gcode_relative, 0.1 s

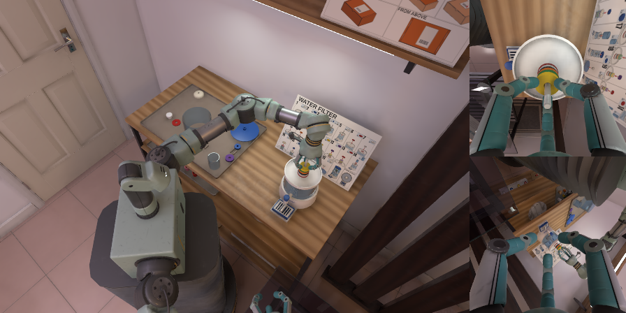R 355 -250 298, -1 77 -64, -1 64 77, 40, tips 0 -28 147, 24 14 147, -24 14 147. L 595 260 234, 0 -1 -100, 25 97 -1, 28, tips 0 20 147, 21 -13 147, -18 -11 147. Base. Camera 254 -421 1268, 4 59 -81, 100 -9 -2

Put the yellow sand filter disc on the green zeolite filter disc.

T2 G91 G1 X0.0 Y0.0 Z0.0 A0.0 B0.0 C0.0 S13.3
T2 M100 (thumb) 0.0 7.0 2.0
T2 M100 (index) 7.0 -5.0 3.0
T2 M100 (middle) -8.0 -5.0 3.0
